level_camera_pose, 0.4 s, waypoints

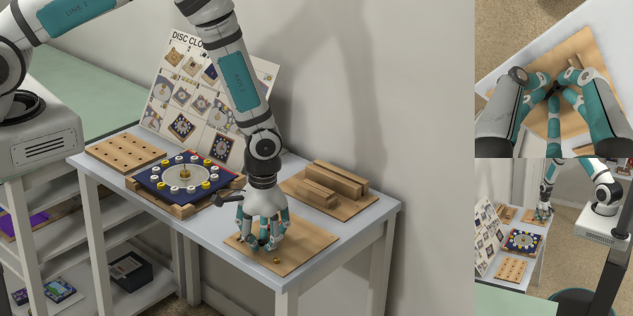R 41 903 1223, 0 100 0, 67 0 74, 27, tips 0 -22 146, 21 -7 146, 12 18 146, -12 17 146, -20 -6 146. Base. Camera 923, -1 49 87, 100 1 0
R510726556500600500567500574027t500500500i500500500m500500500r500500500l500500500 B500500500

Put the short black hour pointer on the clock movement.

R511726555500600500567500574028m500499500r499500501l499499500
